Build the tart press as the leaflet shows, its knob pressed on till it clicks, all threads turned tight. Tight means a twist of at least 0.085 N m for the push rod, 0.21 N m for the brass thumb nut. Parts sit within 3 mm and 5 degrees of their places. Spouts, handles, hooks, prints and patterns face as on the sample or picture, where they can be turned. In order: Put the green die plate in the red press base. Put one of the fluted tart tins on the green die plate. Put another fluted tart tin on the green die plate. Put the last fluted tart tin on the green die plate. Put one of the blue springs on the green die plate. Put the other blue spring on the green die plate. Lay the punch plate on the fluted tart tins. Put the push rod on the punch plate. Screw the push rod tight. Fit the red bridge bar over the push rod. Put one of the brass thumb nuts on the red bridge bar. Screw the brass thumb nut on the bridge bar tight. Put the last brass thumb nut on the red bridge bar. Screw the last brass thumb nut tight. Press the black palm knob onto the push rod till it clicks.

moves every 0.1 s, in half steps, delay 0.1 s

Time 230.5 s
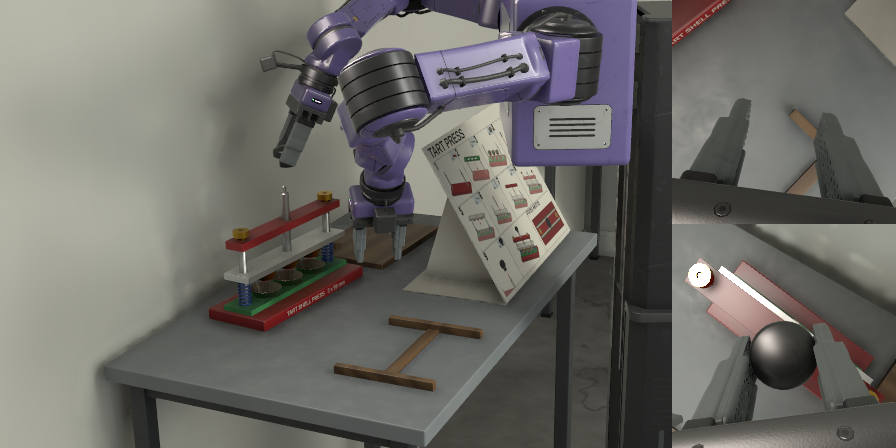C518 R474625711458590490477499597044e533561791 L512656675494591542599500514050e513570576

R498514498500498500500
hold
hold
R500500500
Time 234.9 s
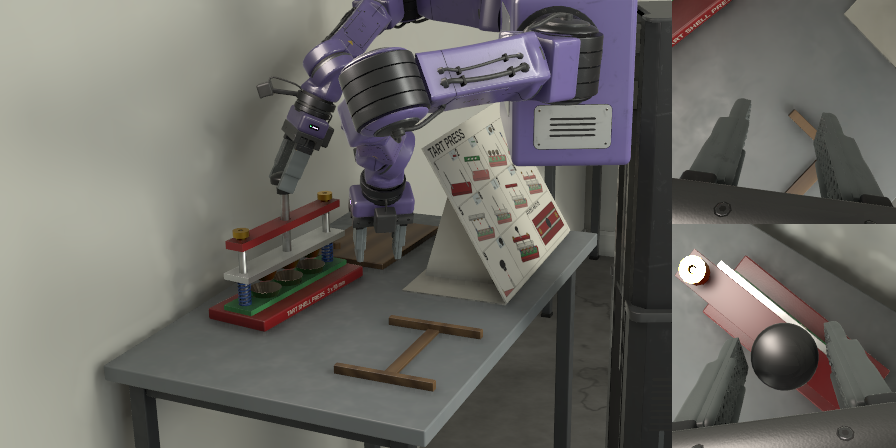C518 R472635710458590489474500597060e531565789 L512655675494591542599500514050e513570576

hold
hold
R502500500
hold
hold
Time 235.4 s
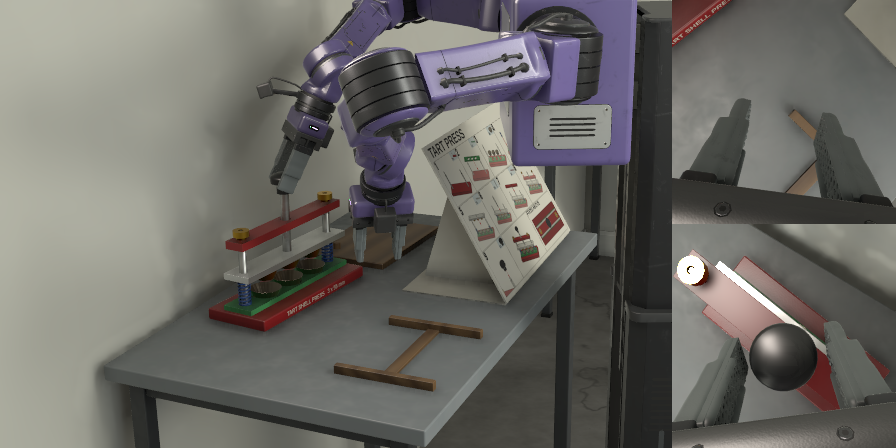C518 R472635710457590489475500597060e531565789 L512656675494591542599500514050e513570576

R500486500
R500468500
R502450502
R503440506
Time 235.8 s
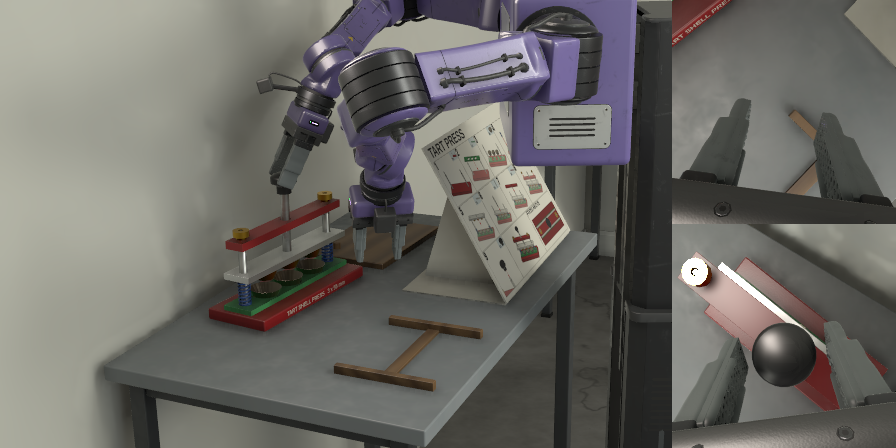C518 R473632710458590489475500597060e531564790 L512656675494591542599500514050e513570576

R509436523
R514438545
R523440569500500498500
R530440589499500496500e580494558
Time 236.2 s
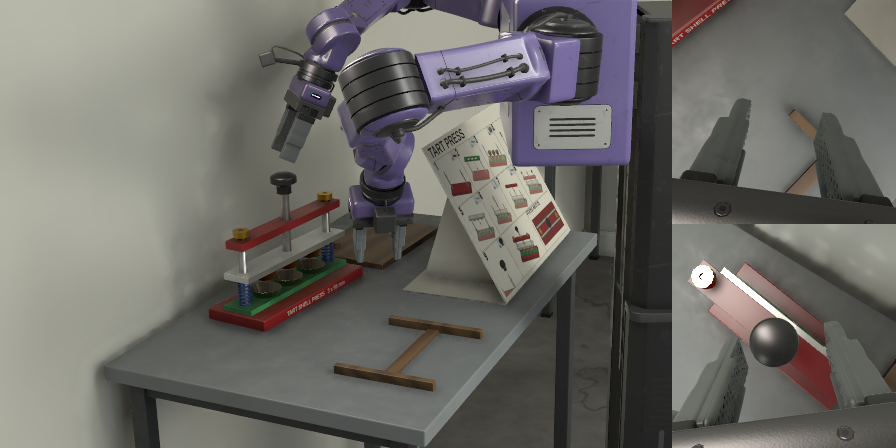C518 R474621715457590489475500597060e535559793 L512656675494591542599500514050e513570576

R533442598e593500560
R536448602e601506557
R533460594e593512546
R529474581
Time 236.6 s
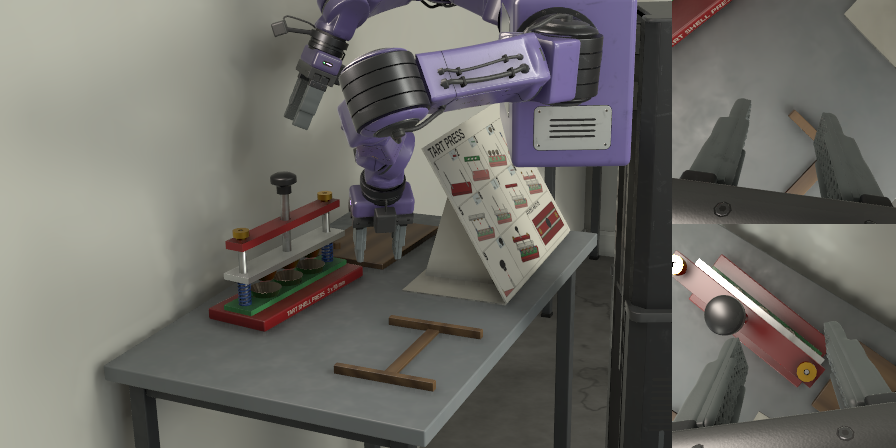C518 R480611731459590489475501597060e551559803 L512656675494591542599500514050e513570576

R520494560
R513508539
R505512520
R501508508
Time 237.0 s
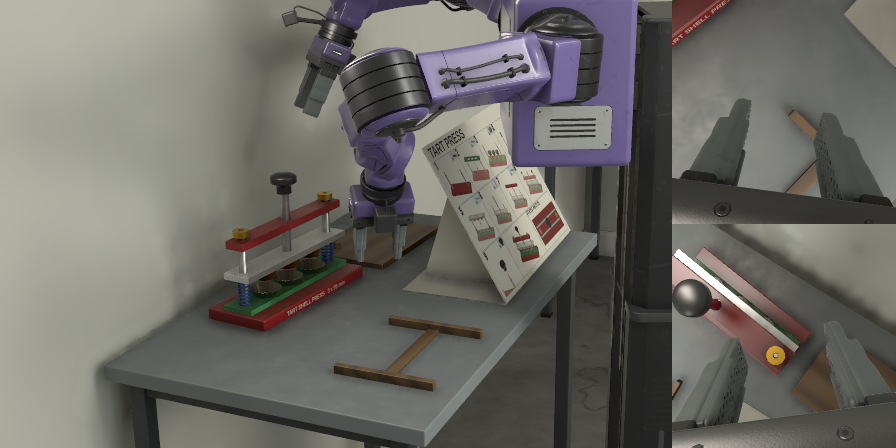C518 R483610741459590488474501597060e563562809 L512655675494591542599500514050e513570576

hold
hold
hold
hold
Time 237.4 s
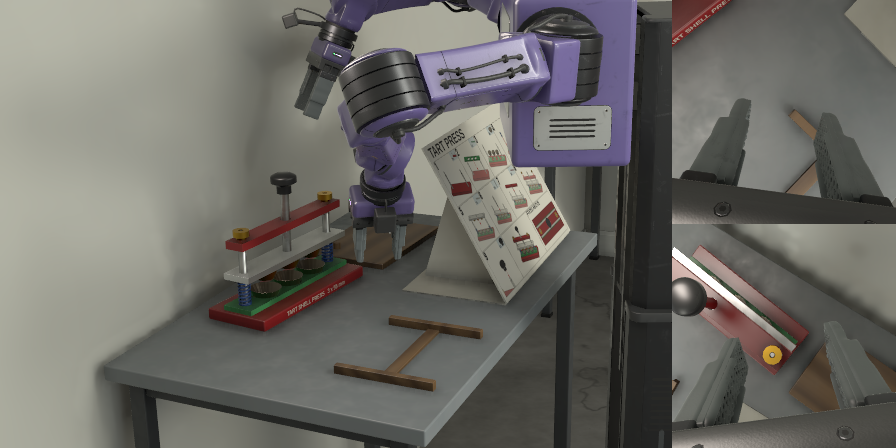C518 R483611742459591489475500597060e564562809 L512656675494591542599500514050e513570576

hold
hold
hold
hold
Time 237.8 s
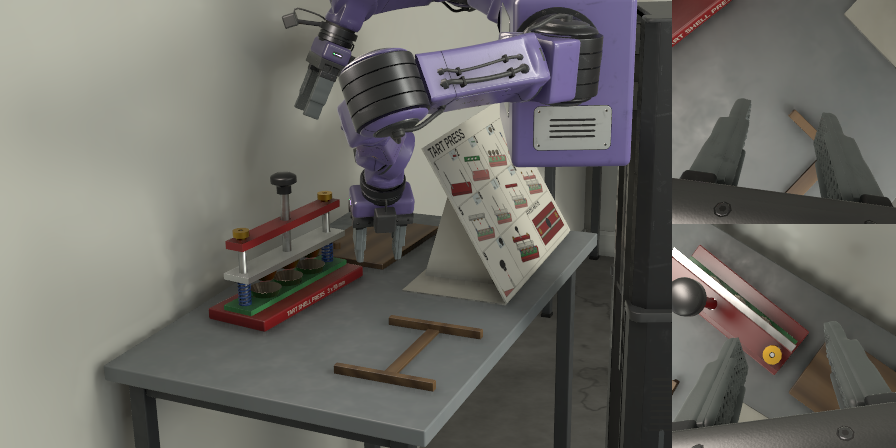C518 R483611742459591489475500597060e564562809 L512656675494591542599500514050e513570576

hold
hold
hold
hold
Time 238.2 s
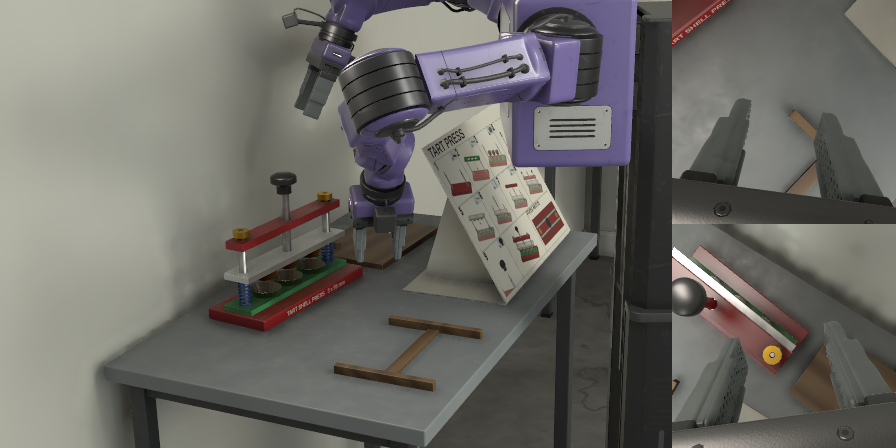C518 R483611742459591489475500597060e564562809 L512656675494591542599500514050e513570576

done
